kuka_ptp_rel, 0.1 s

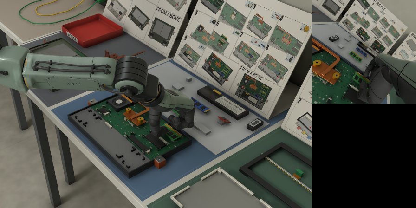R joints 22 14 76 27 -63 -49, 627 -115 21, 0 0 -100, 94 35 0, 7, tips 22 37 128, 24 73 130, 8 52 89, -13 49 79. Torso joints 767. Base. Camera 351 -1024 790, 21 79 -58, 96 -27 -3

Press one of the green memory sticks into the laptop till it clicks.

GRIP(4.7)
